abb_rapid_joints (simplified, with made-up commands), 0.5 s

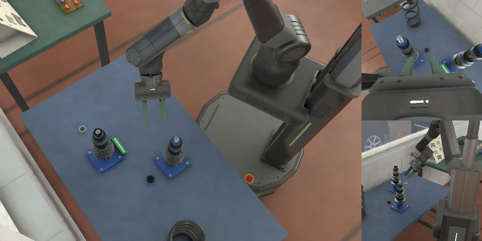R joints -41 44 91 57 56 58, 325 395 229, -41 58 -71, 82 57 0, 41. Torso joints 429. Base. Camera 85 864 1397, 13 -39 -91, -89 -46 7
MoveAbsJ [-41.3,43.7,91.2,57.4,56.4,58.0], v10, fine, tool0;
g_MoveTo 40.9;
Set_torso [429.3];
Set_base [0.0,0.0,0.0];

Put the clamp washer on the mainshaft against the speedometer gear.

MoveAbsJ [-37.0,55.9,73.1,52.8,62.2,61.4], v300, fine, tool0;
